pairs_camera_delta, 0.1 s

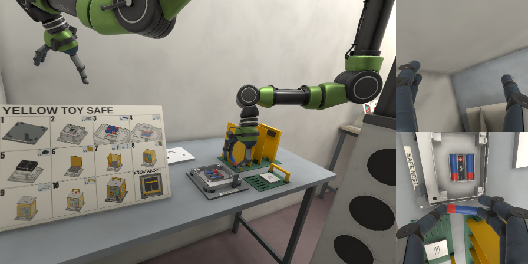R 135 103 758, -30 81 50, -47 -58 66, 47, tips 0 -33 147, 12 34 146, -12 30 149. L -459 -209 681, -44 57 70, 89 39 25, 126, tips 0 75 145, 12 -74 147, -12 -74 147. Base. Camera 410, 11 -94 -32

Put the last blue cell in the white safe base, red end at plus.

R: position x=-24 y=-4 z=-4 rotation rx=-8.1 ry=+27.4 rz=+12.0 grip=-15 thumb thumb_x=+0 thumb_y=+5 thumb_z=-1 index index_x=+0 index_y=+0 index_z=+0 middle middle_x=+0 middle_y=-7 middle_z=-1 | L: position x=+0 y=+0 z=+0 rotation rx=+0.0 ry=+0.0 rz=-0.1 | base forward=+0 left=+0 turn_left=+0.0
